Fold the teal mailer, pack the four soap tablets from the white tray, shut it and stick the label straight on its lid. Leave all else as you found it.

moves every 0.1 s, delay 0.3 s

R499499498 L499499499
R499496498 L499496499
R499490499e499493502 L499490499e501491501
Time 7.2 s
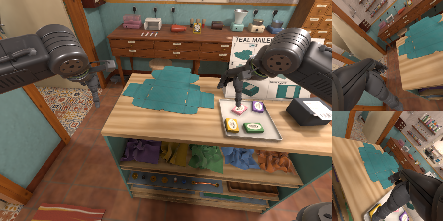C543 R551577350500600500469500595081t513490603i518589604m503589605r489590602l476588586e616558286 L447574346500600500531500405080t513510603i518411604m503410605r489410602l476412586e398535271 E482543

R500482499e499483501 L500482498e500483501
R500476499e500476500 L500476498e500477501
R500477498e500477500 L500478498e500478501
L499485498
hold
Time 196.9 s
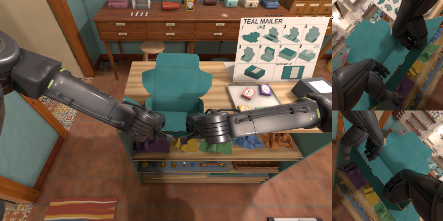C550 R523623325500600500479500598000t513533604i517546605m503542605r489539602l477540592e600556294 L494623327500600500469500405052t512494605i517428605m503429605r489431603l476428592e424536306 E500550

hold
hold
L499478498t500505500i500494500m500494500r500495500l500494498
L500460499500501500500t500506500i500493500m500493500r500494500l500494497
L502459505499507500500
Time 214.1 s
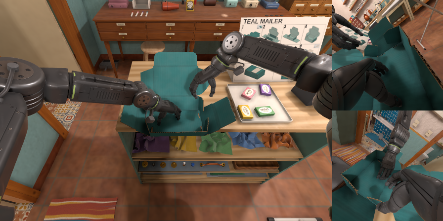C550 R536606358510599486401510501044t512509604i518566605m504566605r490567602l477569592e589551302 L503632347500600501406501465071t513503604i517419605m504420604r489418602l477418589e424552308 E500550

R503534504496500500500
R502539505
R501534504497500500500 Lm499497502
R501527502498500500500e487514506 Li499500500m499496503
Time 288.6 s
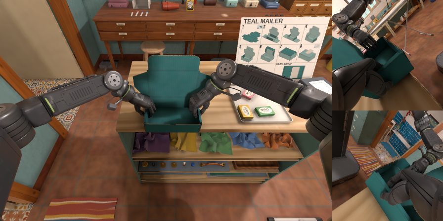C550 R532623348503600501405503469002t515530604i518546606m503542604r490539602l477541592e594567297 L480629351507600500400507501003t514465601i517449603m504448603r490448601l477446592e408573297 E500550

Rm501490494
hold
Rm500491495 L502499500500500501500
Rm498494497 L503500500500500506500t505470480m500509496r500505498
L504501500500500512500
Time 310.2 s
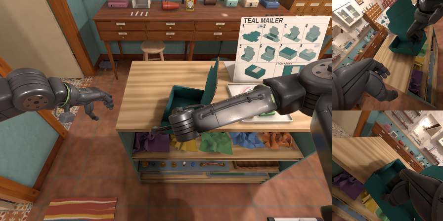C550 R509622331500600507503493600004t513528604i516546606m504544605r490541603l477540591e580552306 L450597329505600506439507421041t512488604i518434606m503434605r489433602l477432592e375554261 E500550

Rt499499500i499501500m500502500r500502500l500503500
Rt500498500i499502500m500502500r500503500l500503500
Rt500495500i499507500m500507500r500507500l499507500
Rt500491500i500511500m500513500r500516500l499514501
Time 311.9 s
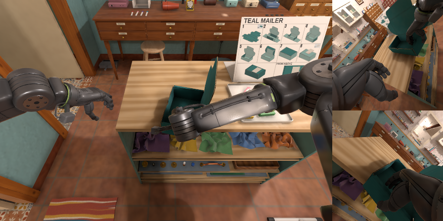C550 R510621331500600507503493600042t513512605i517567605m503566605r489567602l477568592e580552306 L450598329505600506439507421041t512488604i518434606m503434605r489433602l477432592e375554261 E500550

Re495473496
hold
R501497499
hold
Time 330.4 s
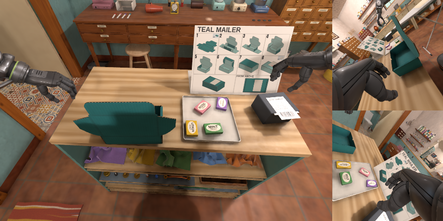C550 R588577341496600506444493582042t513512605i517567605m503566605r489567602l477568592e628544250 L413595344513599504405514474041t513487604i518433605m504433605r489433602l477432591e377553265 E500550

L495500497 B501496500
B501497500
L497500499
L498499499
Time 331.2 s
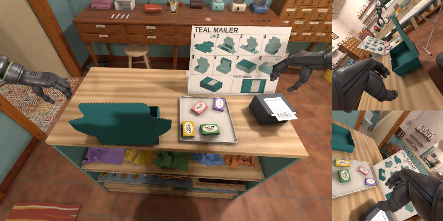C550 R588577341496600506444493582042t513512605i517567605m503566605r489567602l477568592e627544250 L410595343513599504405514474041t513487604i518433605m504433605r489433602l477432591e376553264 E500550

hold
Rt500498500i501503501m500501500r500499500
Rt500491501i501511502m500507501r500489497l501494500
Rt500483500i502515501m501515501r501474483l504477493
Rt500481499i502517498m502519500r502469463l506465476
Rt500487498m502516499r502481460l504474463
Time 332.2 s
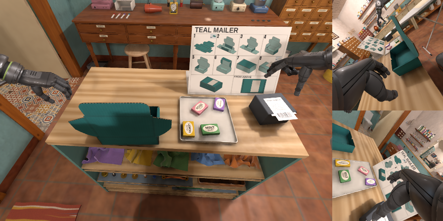C550 R588577341496600506444493582081t513491604i520588605m505588606r491533561l482532561e628544250 L410595343513599504405514474041t513487604i518433605m504433605r489433602l477432591e376553264 E500550

R486513496499505501500t500508501i500492501m500492500
R472526494499510501500t500509501i500492501m500495500
R460537492498514502500t500505500m500495500
R454542491498516502500t500501500i500499500m500498500
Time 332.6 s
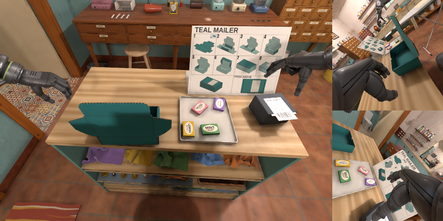C550 R588577341496600506444493583081t513491604i520586605m505588605r492533556l482533551e628544250 L410595343513599504405514474041t513487604i518433605m504433605r489433602l477432591e376553264 E500550

R452544491498517503500t500510501i500494500m500493500r500501499l500500499
R450545491498518503500t500502500i500499500m500499500r500501500l501500500
R445549491499521504500t500512500i500495500m500495500r500500499l500500499
R438554492499524505500t500496499i500503500m500501500r500500501l500500501e479497553
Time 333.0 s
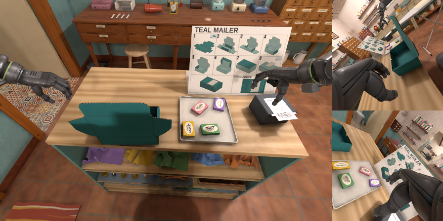C550 R577588339496600504457495590069t513499605i520579605m505581605r492533555l482533550e627545251 L410595343513599504405514474041t513487604i518433605m504433605r489433602l477432591e377553264 E500550

R432557493500527506500
R431556494501527506500i500503500
R447541495501521505500
hold
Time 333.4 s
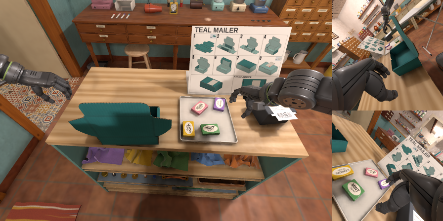C550 R560604337494600503478496597061t513505605i520577606m505578605r492534555l482533550e624544261 L410595343513599504405514474041t513487604i518433605m504433605r489433602l477432591e376553264 E500550

R486509498
R496502498501502501500
hold
hold
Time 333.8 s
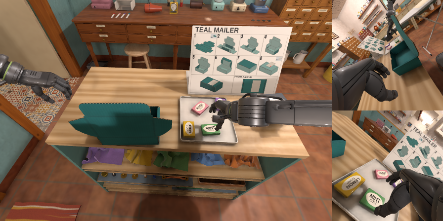C550 R545616335490599505499495600066t513500604i520579606m505579605r492534556l482533550e615547279 L410595343513599504405514474041t513487604i518433605m504433605r489433602l477432591e377553264 E500550

hold
hold
R501500499
R501508499500498500500t500504500m500499500
R501522499500494500500t500511501i500496501m500495500r500500498l501500499
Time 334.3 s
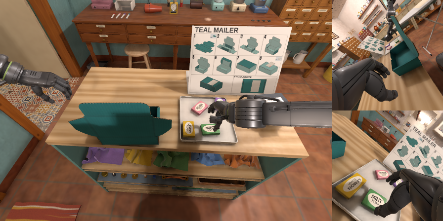C550 R544616336490599505500495600067t513500604i520579606m505579605r492534556l482533550e614548280 L410595343513599504405514474041t513487604i518433605m504433605r489433602l477432591e377553264 E500550

R501533499500493500500t500503500i500499500m500499500r500500499e497513505
R501537499500494500500t500497500i500499500m500499500
R501533499m500501500r500500501
R501527499l500500501
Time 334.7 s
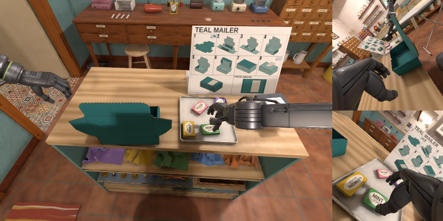C550 R544618336490599505498495600061t513504605i520578606m505578605r492534555l482533550e614549281 L410595343513599504405514474041t513487604i518433605m504433605r489433602l477432591e377553264 E500550

R500519499
hold
hold
hold
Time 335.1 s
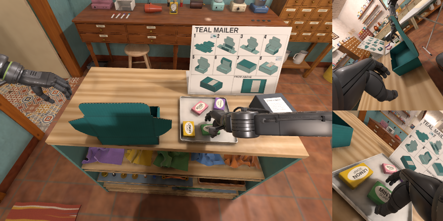C550 R544630336489599504493495600063t513502605i520577606m505577605r492534556l482533550e613553282 L410595343513599504405514474041t513487604i518433605m504433605r489433602l477432591e377553264 E500550

hold
Rt500503500m500497500
Rt500505500i500497500m500495500
Rm500495500
Rt500505500m500495500
Rt500505500i500497500m500495500
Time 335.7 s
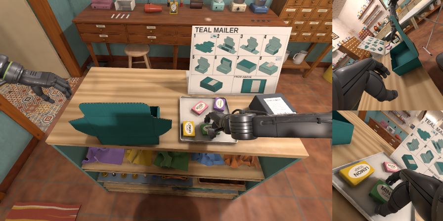C550 R544632336489599504493495600063t512502604i520577606m505577605r492534556l482533550e613555283 L410595343513599504405514474041t513487604i518433605m504433605r489433602l477432591e377553264 E500550

Rt500505500m500495500
Rt500505500i500497499m500495500
Rt500506500i500497499m500495500
Ri500496500m500495500
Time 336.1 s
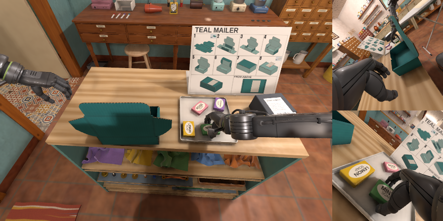C550 R544632336489599504493495600055t512505604i520574606m505570605r492534556l482533550e613555283 L410595343513599504405514474041t513487604i518433605m504433605r489433602l477432591e377553264 E500550

Rt500505500i500494500m500495500
Rt500501500m500500499
Ri500495500
Ri500495500
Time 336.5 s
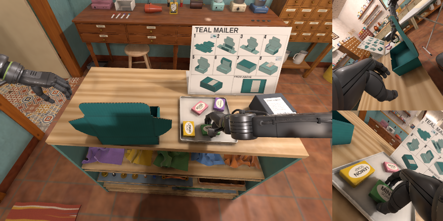C550 R544632336489599504493495600046t512508604i520569605m505564606r492534556l482533550e613555283 L410595343513599504405514474041t513487604i518433605m504433605r489433602l477432591e377553264 E500550

Rt500502500i501500500
Rt501510500i500498500m500496500r500500499l500500499
Rt501517499i499495499m500493499r500500497l500500498
Rt502521497i499492498m500491498
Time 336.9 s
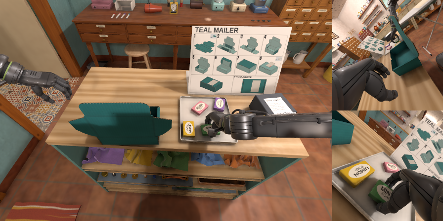C550 R544632336489599504493495600044t512508604i520564605m505565605r492534556l482533550e613555283 L410595343513599504405514474041t513487604i518433605m504433605r489433602l477432591e377553264 E500550

R501498499i499491499r500500497l501500498
R501483499t501520497i499490499m500490498l501500498
R500467499501499500500t501519497r500500498
R493458500501491501500i499490498r500500498l500500498e504476494
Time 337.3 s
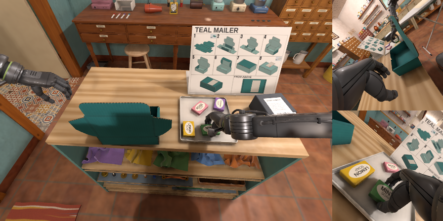C550 R544631336489599504493495600041t513510605i520564605m505564605r492534553l482533549e613555283 L410595343513599504405514474041t513487604i518433605m504433605r489433602l477432591e377553264 E500550

R486459501500482501500r500500498l500500498
R479463502500474501500
R476466503500471501500r500500498l500500498
R475467503500470501500e493477505
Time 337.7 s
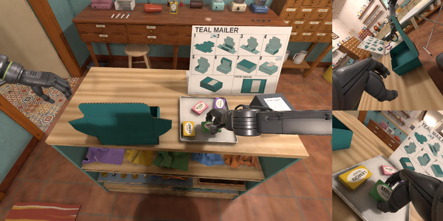C550 R544626336489599505493495600041t513510605i520564606m505564605r492534551l483533547e614551281 L410595343513599504405514474041t513487604i518433605m504433605r489433602l477432591e377553264 E500550

R475469502499469501500e492477506
R472475503499466501500e487483512
R469483504499463502500m499490497r500501499l500501499e483488517
R466489506500461502500e476494524
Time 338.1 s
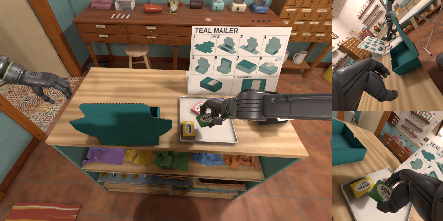C550 R537614337488599501464495593041t513510605i520564605m506563605r492534549l482533544e613544281 L410596343513599504405514474041t513487604i518433605m504433605r489433602l477432591e377553264 E500550

R464493507500460502500e474504527
R463494508500459502500
R462494506500458502500r499501499l500501500
R462494505500458502500
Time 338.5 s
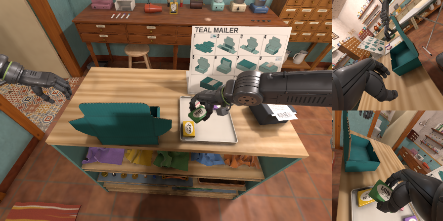C550 R528608338488599494433496574041t513510605i520564605m505563605r492534548l482534543e609539286 L410595343513599504405514474041t513487604i518433605m504433605r489433602l477432591e377553264 E500550

R460495504500460502500
R449497501500469502500
R436500499500479502500e446513531
R426501496500488501500e439506530
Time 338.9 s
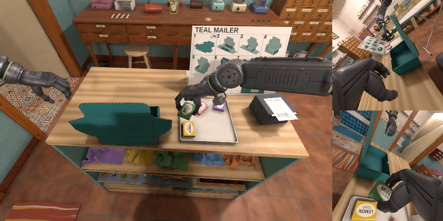C550 R517607340492599489408496539041t513510605i520564605m505563605r491535547l482535543e600544294 L410595343513599504405514474041t513487604i518433605m504433605r489433602l477432591e377553264 E500550

R421502495500493501500e434504527
R420503495500495500500e432504522
R420504495501495500500e428506518
R420504495501495501500e425507513
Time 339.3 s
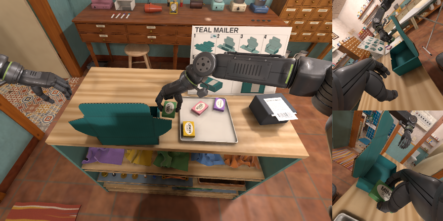C550 R503606341493599487401495513041t513510605i520564605m505563605r491535547l482535543e585549304 L410595343513599504405514474041t513487604i518433605m504433605r489433602l477432591e377553264 E500550

R423503495501496501500
R443502496
R467501497
R487500498
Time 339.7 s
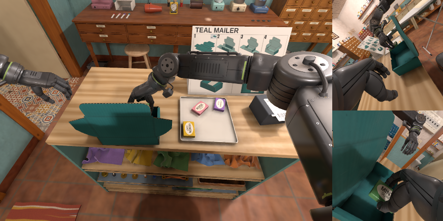C550 R476608340494599486400495506041t513510605i520564605m505563605r491535547l481535543e564551310 L410596343513599504405514474041t513487604i518433605m504433605r489433602l477432591e377553264 E500550

Rt500519497r500501500
hold
hold
hold
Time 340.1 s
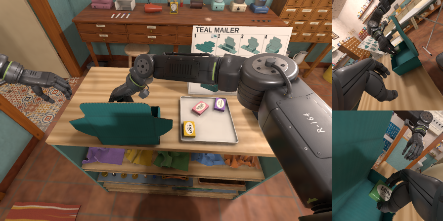C550 R461608339494599486400495504041t513510605i520564605m505563605r491535547l481535543e551552311 L410595343514599504405514474041t513487604i518433605m504433605r489433602l477432591e377553264 E500550

hold
R502499499
R503499499
R503499499
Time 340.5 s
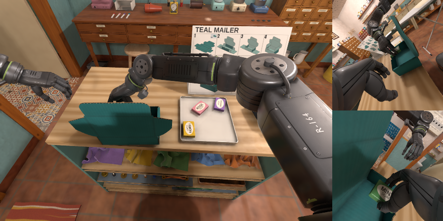C550 R461608339494599486400495504041t512510604i520563605m505563605r491536547l482535543e551552311 L410595343513599504405514474041t513487604i518433605m504433605r489433602l477432591e377553264 E500550

hold
hold
hold
R495515499
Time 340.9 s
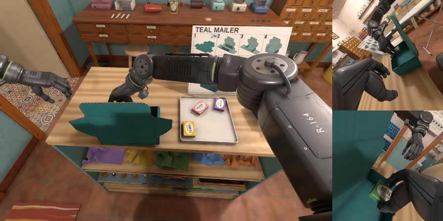C550 R461608339494599486400494504041t512510604i520563605m505563605r491536547l482535543e551552311 L410595343513599504405514474041t513487604i518433605m504433605r489433602l477432591e377553264 E500550

R491532499
R490552499
R494562499e481540494
R498556498e486536493
R501541498e490528494
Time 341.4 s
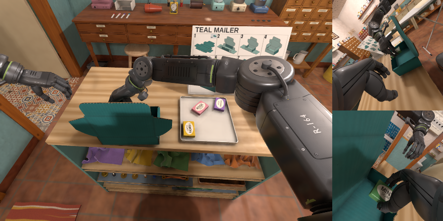C550 R460612339494599486400495504041t512510604i520563605m505563605r491536547l482535543e549555311 L410595343513599504405514474041t513487604i518433605m504433605r489433602l477432591e377553264 E500550

R501523498501500500500
hold
hold
hold
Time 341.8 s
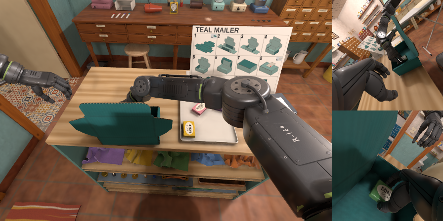C550 R458629339494599486400495504041t512510604i520563605m505563605r491536547l482535543e545566309 L410595343513599504405514474041t513487604i518433605m504433605r489433602l477432591e377553264 E500550

hold
Rt501515498i500493499m500492498
Rt500505500i500498500m500497500
Rt500499500i500501500m500501500
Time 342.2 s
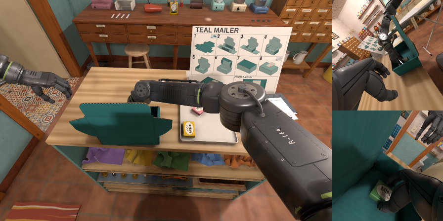C550 R458632339494599486400495504041t512510604i520563605m505563605r491536547l482535543e544568309 L410595343513599504405514474041t513487604i518433605m504433605r489433602l477432591e377553264 E500550

Rt500499500i500501500m500501500
Rt500499500i500502500m500502500
Rt500498500i500502500m500502500
Rt500495500i500507500m500507500r500499501l500500501
Rt500494500i500508500m500509500r500500503l500500502
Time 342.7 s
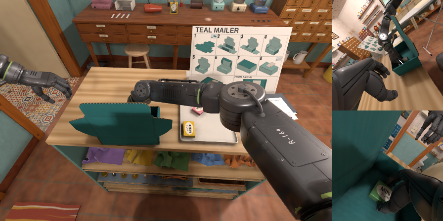C550 R458632339494599486400495504045t512507605i520565605m505565606r491536547l482535543e544568309 L410595343513599504405514474041t513487604i518433605m504433605r489433602l477432591e377553264 E500550

Rt500498500r500499503l501498504
Ri500503500r500499506l500499502
Rl501499504
Rr500499504
Rt501501500r500500502l501499502
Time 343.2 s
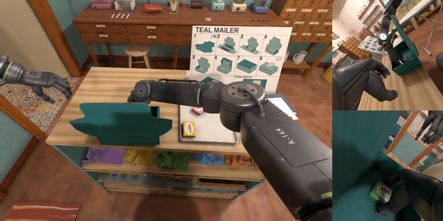C550 R458632339494599486400495504058t512502605i520573605m505574606r491535550l482534545e544568309 L410595343513599504405514474041t513487604i518433605m504433605r489433602l477432591e377553264 E500550

Rr500500501l500500501
Rl500500501
Rl500500501
hold
R501497499
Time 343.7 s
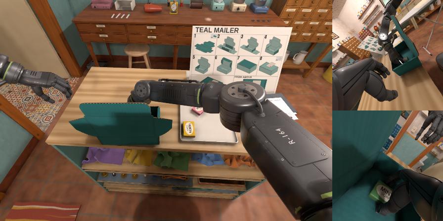C550 R458632339494599486400495504058t513504605i520574606m505575605r491534555l482533550e544568309 L410595343513599504405514474041t513487604i518433605m504433605r489433602l477432591e377553264 E500550

R501485499
R501471499
R501459499
R502453499
R501450499
R501452498e505472503
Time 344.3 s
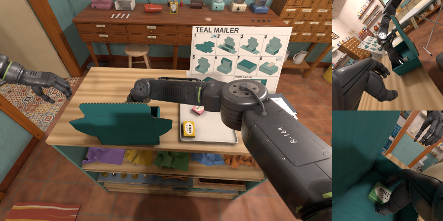C550 R458628339494599486400495504058t513504605i520574606m505575605r491534555l482533550e545566309 L410595343514599504405514474041t513487604i518433605m504433605r489433602l477432591e377553264 E500550

R501464498e502478502
hold
hold
hold
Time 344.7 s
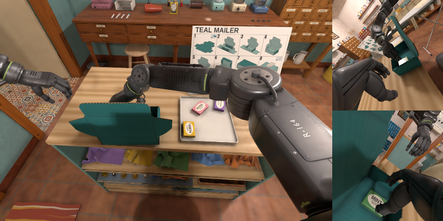C550 R458614339494599487400495504058t513504605i520574606m505575605r491534555l482533550e548558310 L410595343514599504405514474041t513487604i518433605m504433605r489433602l477432591e377553264 E500550

hold
hold
R523498500t500494500i500506500m500506500
R546496501i500507500
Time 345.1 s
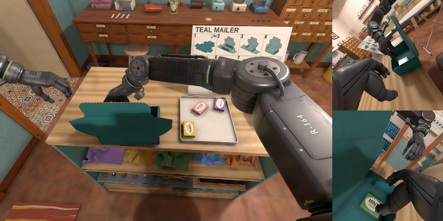C550 R458609339494599486400495504058t513504605i520574606m505575605r491534555l482533550e548554311 L410595343513599504405514474041t513487604i518433605m504433605r489433602l477432591e377553264 E500550

R566495502e559495498
R575495502e564495494
R577495502e563496490
R577495501e562498486
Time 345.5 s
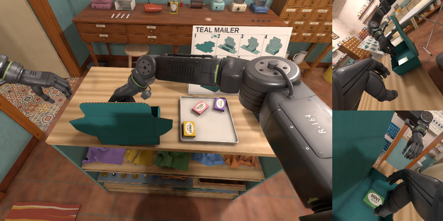C550 R466609339494599487400495504068t513499605i520580606m505580606r491534555l482533550e553554311 L410595343514599504405514474041t513487604i518433605m504433605r489433602l477432591e377553264 E500550

R577495501e560499482
R577497500e557501479
R576507496500499499500e554507476
R573519491501499499500e551512473
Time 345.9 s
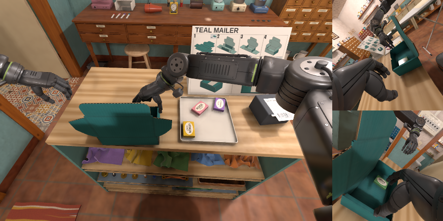C550 R488607340494599487400494504070t513498604i520581606m505580605r491534555l482533550e573552308 L410595343514599504405514474041t513487604i518433605m504433605r489433602l477432591e377553264 E500550

R571528487502500499500e549515470
R566531485503500500500e545514469
R549524488
R529514492
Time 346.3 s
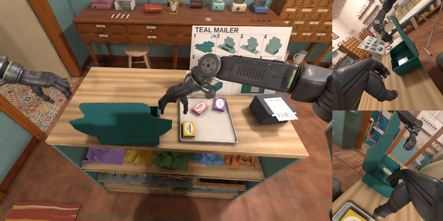C550 R510610339494599488400494504070t513498604i520581606m505580605r491534555l482533550e590554301 L410595343514599504405514474041t513487604i518433605m504433605r489433602l477432591e377553264 E500550

R513506496
hold
hold
hold
